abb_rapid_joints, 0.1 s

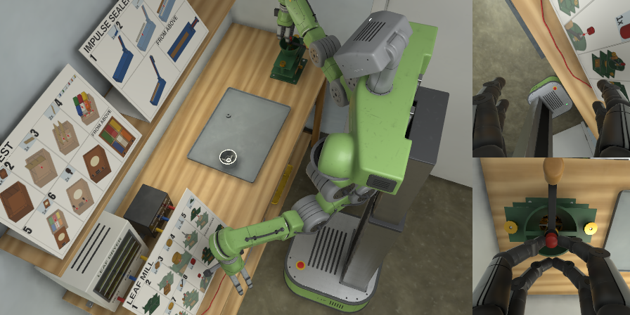R joints 45 22 68 21 123 145 -12, 461 -564 197, 1 2 -100, 0 100 2, 12, tips 19 -13 146, 18 15 146, -18 7 146, -18 -4 146. L joints 48 -37 91 64 106 164 -158, 310 450 148, 0 0 -100, 82 -58 0, 126, tips 18 74 147, 18 -74 147, -18 -74 147, -18 74 147. Torso joints 756. Base. Camera 37 808 1580, 25 -46 -85, -93 -36 -8
T_ROB_R: MoveAbsJ [44.5,22.3,67.7,21.2,123.1,145.4,-12.3], vmax, fine, tool0;
T_ROB_R: g_MoveTo 11.8;
T_ROB_R: Set_thumb [18.6,-13.2,146.5];
T_ROB_R: Set_index [18.4,14.5,146.3];
T_ROB_R: Set_middle [-18.4,6.8,145.9];
T_ROB_R: Set_ring [-18.4,-4.0,145.8];
T_ROB_L: MoveAbsJ [48.1,-37.1,90.8,64.4,105.6,164.3,-157.8], vmax, fine, tool0;
T_ROB_L: g_MoveTo 126.1;
T_ROB_L: Set_thumb [18.4,74.0,146.6];
T_ROB_L: Set_index [18.4,-74.1,146.5];
T_ROB_L: Set_middle [-18.4,-74.1,146.5];
T_ROB_L: Set_ring [-18.4,74.1,146.5];
Set_torso [756.1];
Set_base [0.0,0.0,0.0];

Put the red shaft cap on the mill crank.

T_ROB_R: MoveAbsJ [44.4,21.8,68.2,21.3,123.0,145.7,-12.4], vmax, fine, tool0;
T_ROB_R: g_MoveTo 0.0;
T_ROB_R: Set_thumb [18.5,-1.7,141.9];
T_ROB_R: Set_index [18.4,-2.4,139.1];
T_ROB_R: Set_middle [-18.4,-8.5,138.4];
T_ROB_R: Set_ring [-18.4,10.5,137.6];
Set_base [-0.1,0.1,0.0];
